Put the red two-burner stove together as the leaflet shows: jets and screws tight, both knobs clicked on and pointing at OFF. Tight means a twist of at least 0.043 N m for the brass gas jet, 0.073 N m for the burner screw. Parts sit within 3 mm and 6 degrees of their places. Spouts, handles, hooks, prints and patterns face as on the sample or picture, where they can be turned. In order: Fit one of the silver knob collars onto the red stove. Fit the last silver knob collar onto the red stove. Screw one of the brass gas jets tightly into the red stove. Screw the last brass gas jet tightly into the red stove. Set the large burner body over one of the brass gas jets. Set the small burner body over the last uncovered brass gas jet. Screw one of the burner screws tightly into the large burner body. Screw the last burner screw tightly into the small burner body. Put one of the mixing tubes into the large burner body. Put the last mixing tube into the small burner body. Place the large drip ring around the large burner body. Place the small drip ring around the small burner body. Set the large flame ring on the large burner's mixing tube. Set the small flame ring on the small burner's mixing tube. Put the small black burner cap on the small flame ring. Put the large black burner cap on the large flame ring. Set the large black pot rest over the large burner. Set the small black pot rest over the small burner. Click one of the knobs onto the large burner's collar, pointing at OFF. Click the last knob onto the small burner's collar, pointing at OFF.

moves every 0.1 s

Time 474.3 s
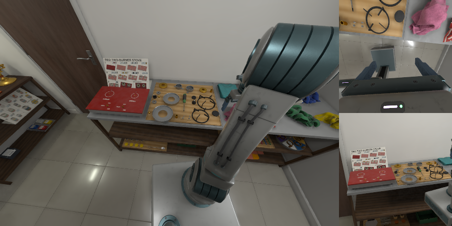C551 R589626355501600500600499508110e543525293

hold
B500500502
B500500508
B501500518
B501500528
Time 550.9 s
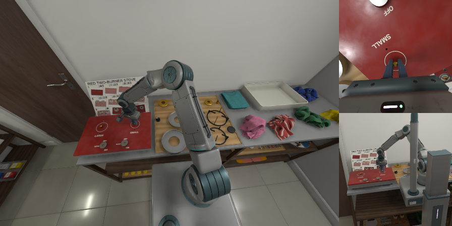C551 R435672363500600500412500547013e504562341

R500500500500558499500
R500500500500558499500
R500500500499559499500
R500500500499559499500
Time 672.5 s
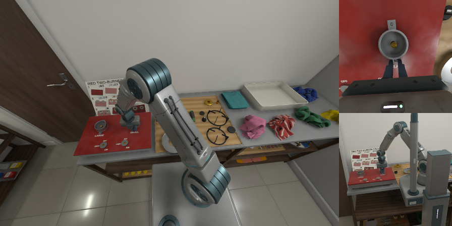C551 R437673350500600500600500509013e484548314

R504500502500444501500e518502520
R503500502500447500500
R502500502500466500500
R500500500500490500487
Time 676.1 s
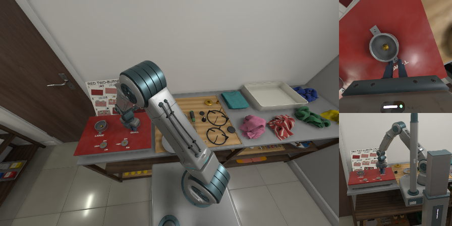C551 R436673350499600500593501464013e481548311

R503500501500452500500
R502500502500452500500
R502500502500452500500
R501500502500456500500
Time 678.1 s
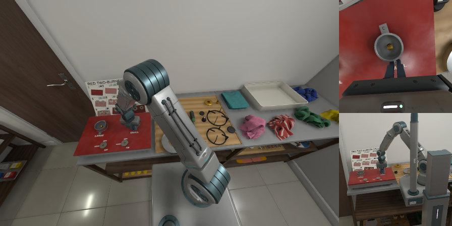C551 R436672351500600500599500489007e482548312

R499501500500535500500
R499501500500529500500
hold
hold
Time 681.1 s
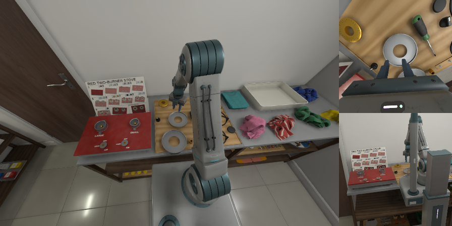C551 R514660387499600499588500452036e519541323

R562508530501502500500
R562508529
R562508529
R562509530500501499500
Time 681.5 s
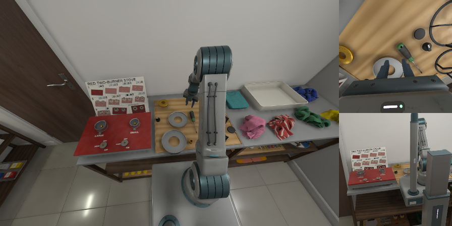C551 R539664399499600500587501450036e530547333

R562509530500502499500
R562509530
R563508529500501500500
R563509530501501500500
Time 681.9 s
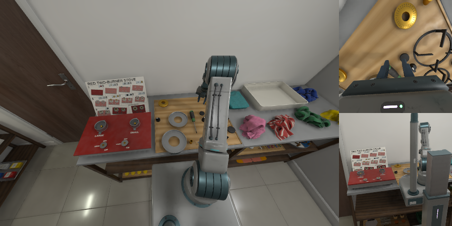C551 R565667411500600499586500449036e543559342

R562509530501502500500
R561509529
R560508528500501500500
R555508526
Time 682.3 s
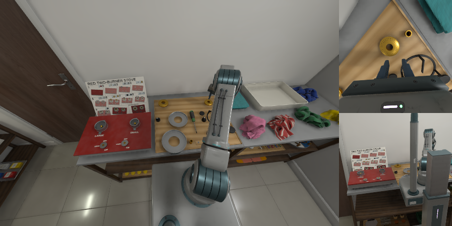C551 R590671422499600499585500447036e558576349

R547509523501501500500
R535511518
R525514512
R513514507
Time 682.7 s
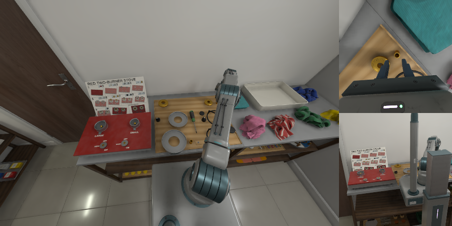C551 R606676429499600499584500446036e568598353

R505512503
R500509501
R500508500
R500505501
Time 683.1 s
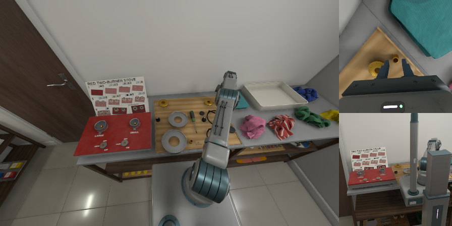C551 R607680430499600500584500446036e569602353

hold
R500500500
hold
hold
R500505499500501499500
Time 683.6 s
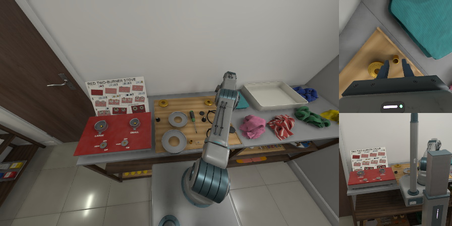C551 R607680430499600500584500446036e569603353

R499509498
R499512498
R500511500
R500511500
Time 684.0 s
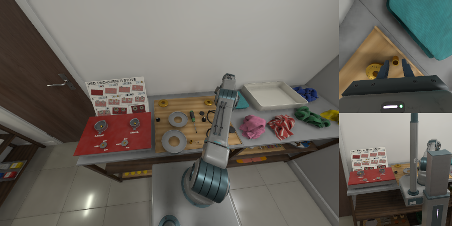C551 R607684430500600500584500446036e569604354

R500509500
R500505500
hold
hold
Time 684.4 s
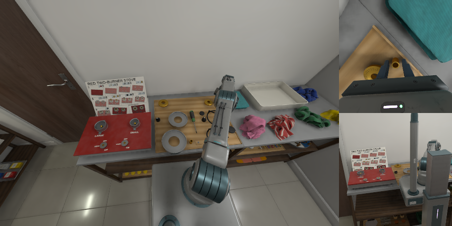C551 R607687430500600500584500446036e569606354

R500499500500500500465
hold
hold
R500500500
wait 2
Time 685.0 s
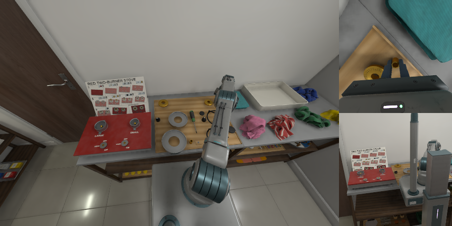C551 R607687430500600500584500446019e569606354

R494484498
R485469495500498500500
R466464489500495500500
R448474482500493500500
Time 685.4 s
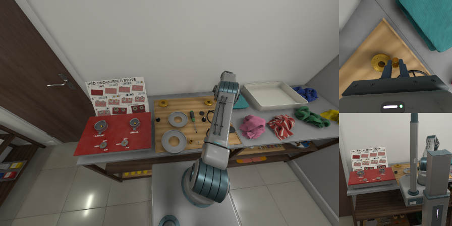C551 R598677427500600500586500449019e564591352

R435483479500492500500
R431489477499491500500
R430493476499490500500
R430494477499490500500
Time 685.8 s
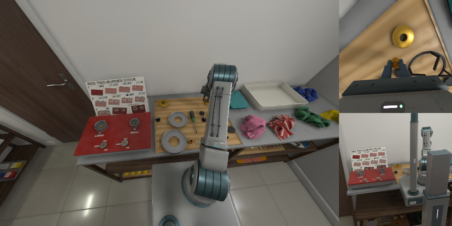C551 R574673419501600500591500459019e549568347

R431492476499491500500
R431493477499491500500
R431493477500491501500
R431493477500490501500
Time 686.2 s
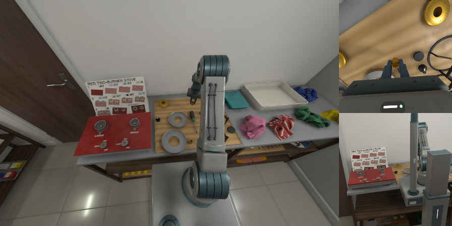C551 R542669409500600500596500473019e535557341

R431492477500490500500
R431492478499491500500
R431493478499491500500
R431493477500490500500
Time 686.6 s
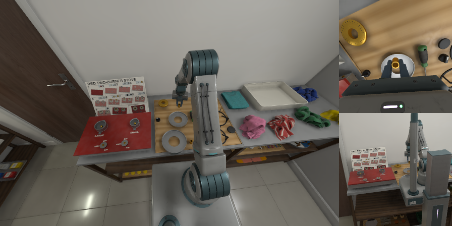C551 R513666400500600500599500487019e522550335

R431493477500490500500
R431492477500491500500
R432493478499491501500
R432492478500490501500
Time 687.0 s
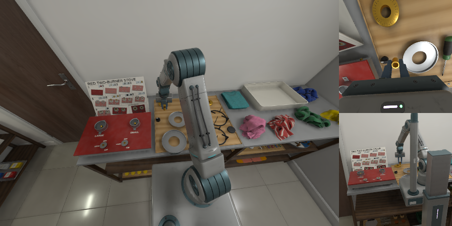C551 R485664391500600500600500500019e509547329

R431492478500490500500
R431492477500491500500
R431493477500491500500
R432493478500490501500
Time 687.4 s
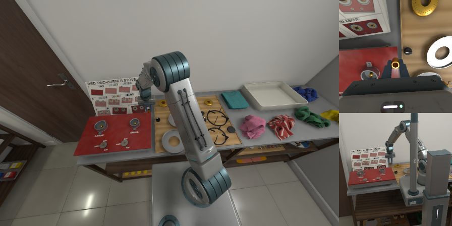C551 R456660382500600500599500514019e497548324

R431493478500490501500
R431493478500491500500
R431493477500491500500
R431493477500490500500
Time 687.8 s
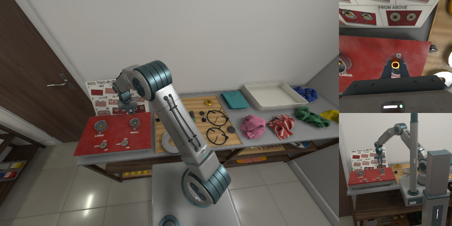C551 R428658373500600500596500527019e484553320

R432492478500490500500
R431492478500491501500
R431493478500491501500
R433494479500491501500
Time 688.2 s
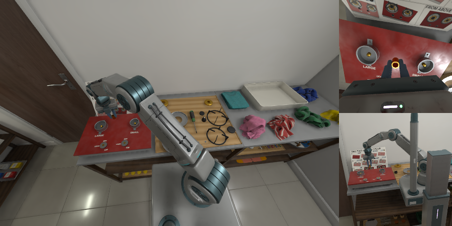C551 R400654364500600500592500540019e470563317

R438496480500491500500
R445500483500492500500
R460510487500494501500
R474519493
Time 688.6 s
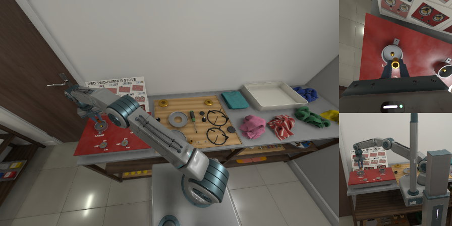C551 R380657357500600500587500548019e456582315

R488519497500499501500
R496516499
R500511500
R501509501
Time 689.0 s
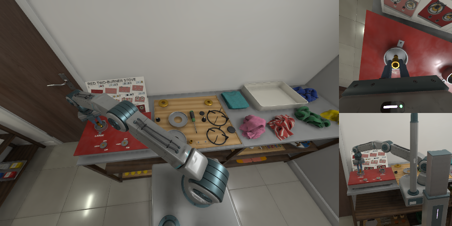C551 R378663357500600500587500549019e453588315

R500505501
hold
R501500500
R501500500
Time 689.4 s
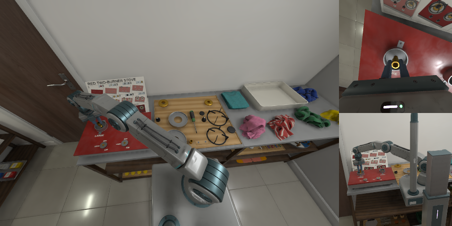C551 R378664357500600500587500549019e453589315

hold
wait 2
R500501500
R501503500501500499500
R501504500
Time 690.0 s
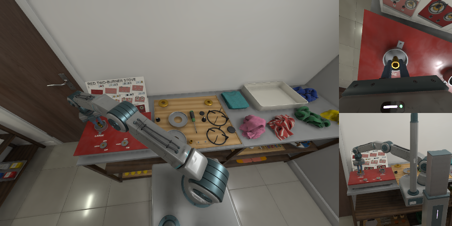C551 R378665357500600500587500549019e453589315

R501505500
R500505500
R500505500
R500505500
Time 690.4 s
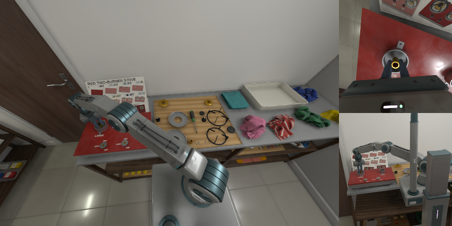C551 R378667357501600501587499549019e453590315

R501505500
R501505500
R500505500
R500504500
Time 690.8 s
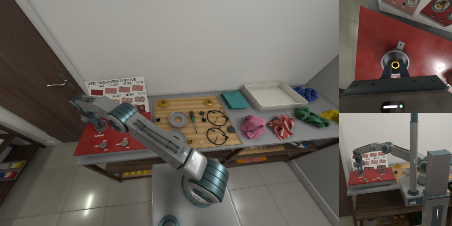C551 R378669357501600501587499549019e453591315

hold
hold
R500501500500500500510
R500501500500500500507
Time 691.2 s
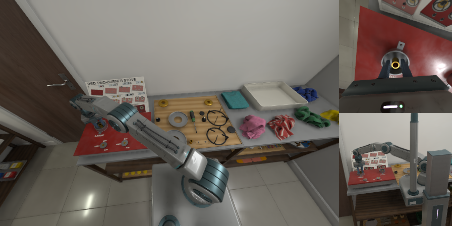C551 R378669357501600501587499549029e453591315

hold
hold
hold
hold
R501483500
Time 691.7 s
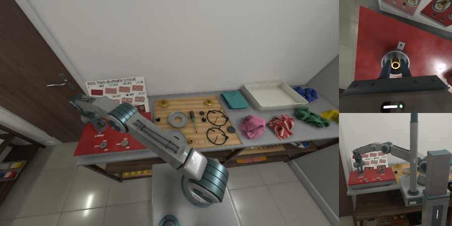C551 R378669357501600501587499549026e453591315

R504468500500501500509
R519469497500504500500
R536483495499509500500
R551493493498513500500
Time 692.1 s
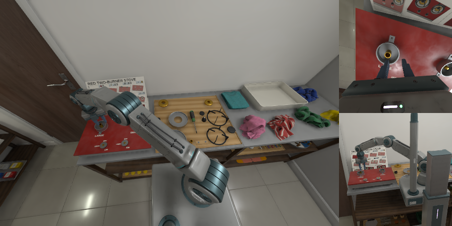C551 R385660356501600500590499544035e458577314

R561499491498515500500
R568505490498517499500
R571507489498518499500
R572508489498518499500
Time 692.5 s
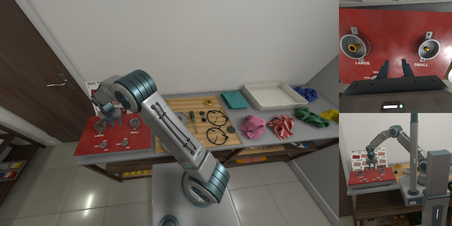C551 R414661352500600498598501518035e473555312

R572507489498518499500
R572507489497518499500
R571507490497518499500
R571507490498518499500
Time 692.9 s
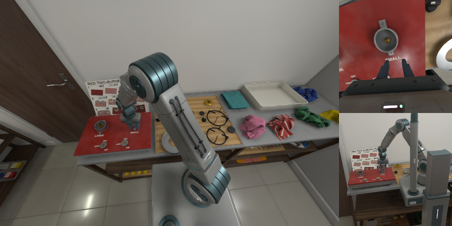C551 R440664348499600495600501496035e487543309

R571507490498518499500
R570507490498518500500
R570507490498518500500
R570506490498518500500
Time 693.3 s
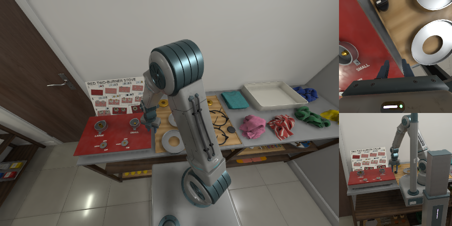C551 R472667343497600493595501468035e500536307

R570506490498518501500
R570507491498518501500
R570507491498518500500
R569506491498517500500
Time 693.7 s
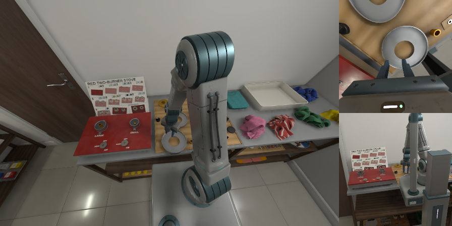C551 R501670339493599491583501444035e514532307

R568506490498517501500
R565507491499517501500
R559507492499515500500
R548508493499512500500
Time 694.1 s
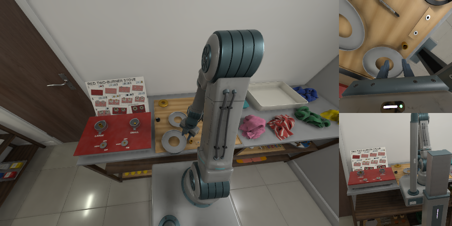C551 R524672336490599492570501429035e528531310

R536512495499509500500
R524514497499507500500
R512514499
R504512500
